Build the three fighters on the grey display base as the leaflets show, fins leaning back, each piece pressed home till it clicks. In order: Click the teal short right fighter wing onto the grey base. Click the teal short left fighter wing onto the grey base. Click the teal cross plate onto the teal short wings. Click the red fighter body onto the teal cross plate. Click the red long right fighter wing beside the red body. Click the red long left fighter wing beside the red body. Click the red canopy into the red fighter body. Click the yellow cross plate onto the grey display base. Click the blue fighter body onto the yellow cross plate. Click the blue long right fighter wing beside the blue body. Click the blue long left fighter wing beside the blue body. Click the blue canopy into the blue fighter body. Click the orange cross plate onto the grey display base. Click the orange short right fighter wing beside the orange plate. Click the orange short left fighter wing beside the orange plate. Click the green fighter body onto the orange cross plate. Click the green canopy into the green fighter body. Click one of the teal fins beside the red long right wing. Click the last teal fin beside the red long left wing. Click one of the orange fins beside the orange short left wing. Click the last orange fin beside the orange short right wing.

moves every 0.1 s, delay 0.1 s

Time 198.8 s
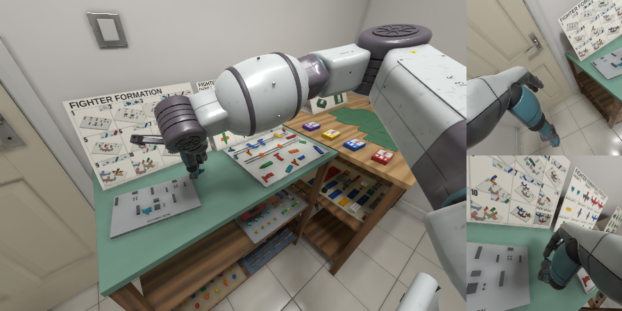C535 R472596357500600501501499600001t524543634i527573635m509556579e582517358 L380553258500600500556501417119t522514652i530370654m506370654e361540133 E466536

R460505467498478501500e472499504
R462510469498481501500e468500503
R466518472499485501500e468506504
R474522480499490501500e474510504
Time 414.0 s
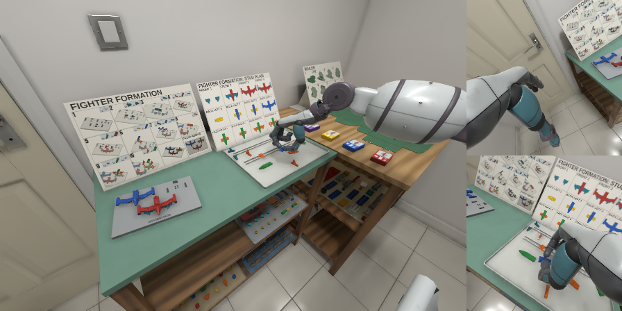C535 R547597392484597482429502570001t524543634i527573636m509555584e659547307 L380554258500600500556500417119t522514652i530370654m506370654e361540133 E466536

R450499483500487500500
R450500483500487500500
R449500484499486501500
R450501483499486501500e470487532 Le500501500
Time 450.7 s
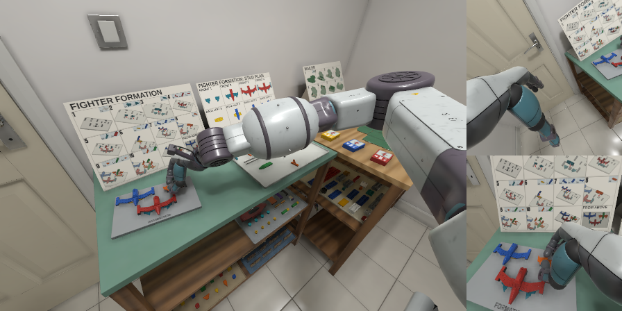C535 R449611356453584473460507591001t524543633i527574636m509556579e598538356 L380554258500600500556500417119t522514652i530370654m506370654e361540133 E466536

R500504500
R500503499
R500502499
hold
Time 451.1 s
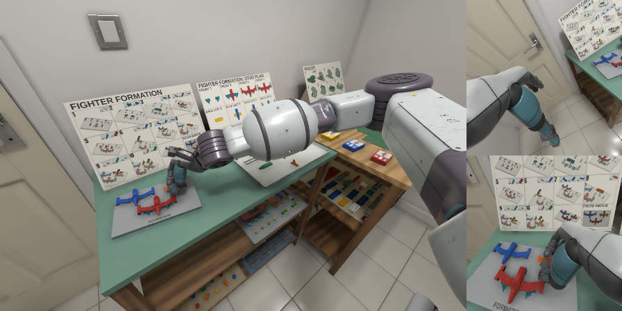C535 R449612356453584473460507591001t524543633i527574636m509556579e598539356 L380554258500600500556501417119t522514652i530370654m506370654e361540133 E466536

R499501500
R499501501
R500502501
Re500499500
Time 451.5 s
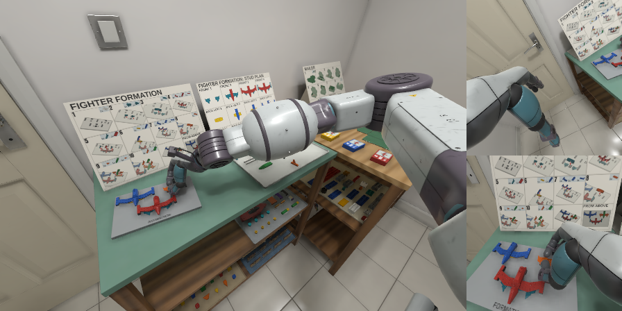C535 R449612356453584473460507591001t524543633i527574635m509556579e597539356 L380554258500600500556501417119t522514652i530370654m506370654e361540133 E466536

R501502500
hold
R500501500
hold
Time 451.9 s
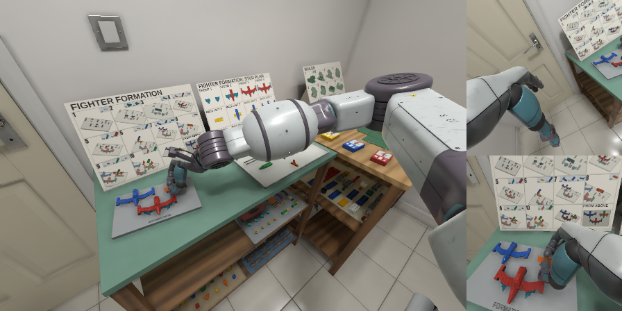C535 R449613356453584473460507591001t524543633i527574635m509556579e598539356 L380555258500600500556500417119t522514652i530370654m506370654e361540133 E466536

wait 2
Rt500507497i501495498
Rt501505497i501496498
Rt500502499i500499499
Rt500499500i500501500
hold
R500500500t500498500i500501500
R500495500i500501500
R500491500
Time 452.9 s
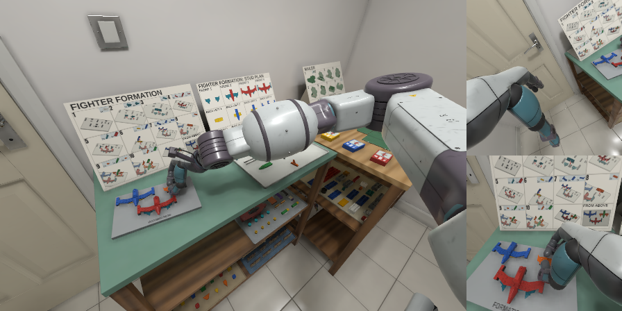C535 R449613356453584473460507591002t525543633i527575635m509556579e597539356 L380554258500600500556500417119t522514652i530370654m506370654e361540133 E466536

R500492500m500499505
R500496500501500499500m500498509
R499498500504499494500m500499510e487489503
R499499500508499487500m500499509
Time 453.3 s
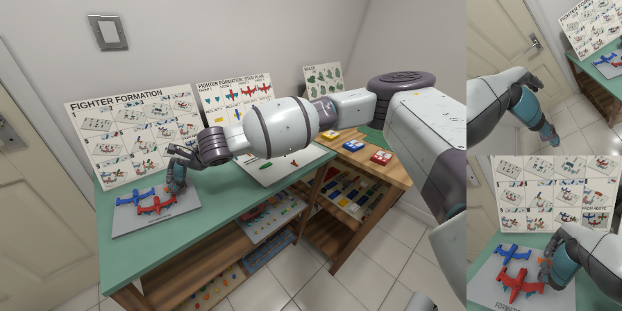C535 R449610356454585474460507592003t525541633i527575635m509555583e598538356 L380554258500600500556501417119t522514652i530370654m506370654e361540133 E466536

R498498500510498483500
R499499499510498482500m500500504e466477507 Le500501500
R499498499510498483500
R499499499511499483500
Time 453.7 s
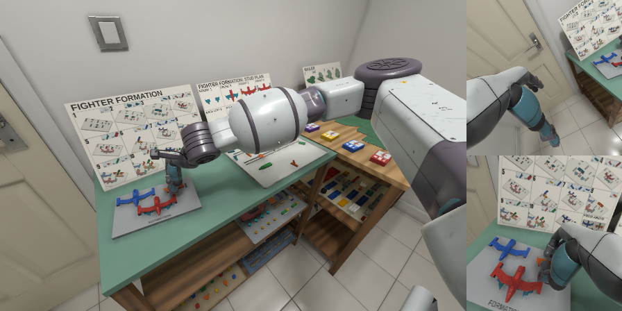C535 R450611357472595484459504591003t525541633i527575635m509554592e587531359 L380555258500600500556500417119t522514652i530370654m506370654e361540133 E466536

R499499500511499482500e460477504
R499499500510499483500
R499500499506499489500
R500499499503499495500
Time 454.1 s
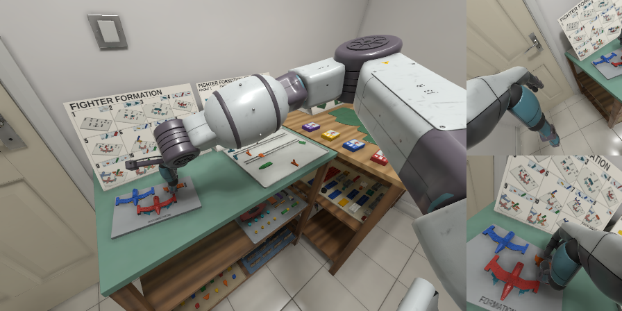C535 R451610357495600498458500591003t525541633i527575635m509554593e573521360 L380554258500600500556500417119t522514652i530370654m506370654e361540133 E466536

hold
R501500500t500502500i500498500
Rt499505500i500495500
hold
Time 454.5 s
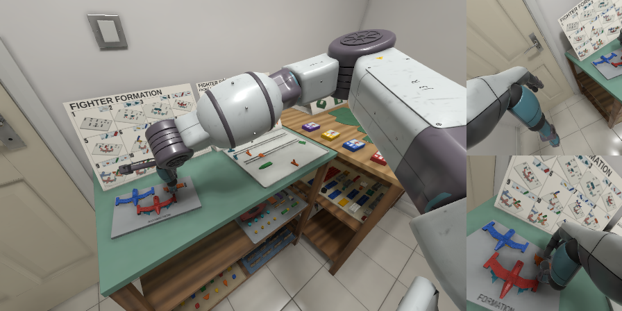C535 R451609357500600500457500590003t525541633i527575635m509554593e570520360 L380554258500600500556501417119t522514652i530370654m506370654e361540133 E466536

Rt500504500i501495500
R500500500t500503500i500495500
Rt500503500i500495500
Rt500503500i500496500
